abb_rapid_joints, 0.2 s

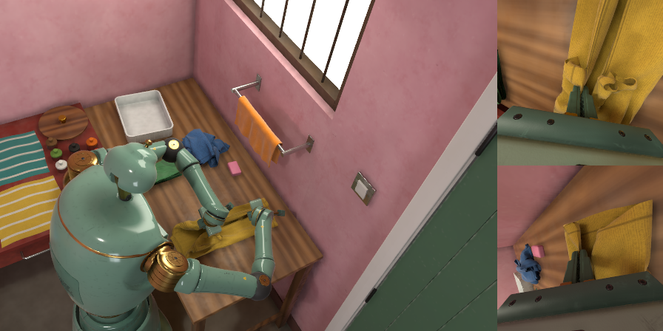R joints 73 39 -74 90 -125 50 55, 635 -113 30, 44 52 -73, -18 -75 -64, 3. L joints 101 -11 -107 86 -134 118 44, 415 -49 40, 9 37 -93, -23 -90 -38, 3. Torso joints 221. Base. Camera -272 -793 1672, 49 41 -77, 74 -66 12
T_ROB_R: MoveAbsJ [73.3,39.0,-74.1,89.8,-125.3,50.4,54.5], vmax, fine, tool0;
T_ROB_R: g_MoveTo 2.7;
T_ROB_L: MoveAbsJ [100.6,-11.2,-106.6,85.8,-134.1,118.0,44.0], vmax, fine, tool0;
T_ROB_L: g_MoveTo 3.4;
Set_torso [220.6];
Set_base [0.0,0.0,0.0];

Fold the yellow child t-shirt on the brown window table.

T_ROB_R: MoveAbsJ [72.4,39.4,-73.7,89.6,-124.2,49.1,53.7], vmax, fine, tool0;
T_ROB_R: g_MoveTo 0.2;
T_ROB_L: MoveAbsJ [100.3,-11.7,-106.9,85.4,-134.4,117.8,44.4], vmax, fine, tool0;
T_ROB_L: g_MoveTo 0.1;
Set_base [0.0,-0.1,0.0];
